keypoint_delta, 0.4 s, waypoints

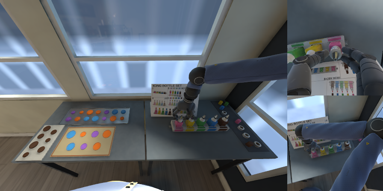R 280 606 429, 1 100 -1, -98 1 21, 37, tips 0 -30 176, 15 29 178, -15 29 178. Base. Camera 1527, 0 66 75, 100 0 0

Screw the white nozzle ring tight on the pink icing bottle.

R499499500497501546505501457t500500500i500500500m500500500 B500500500
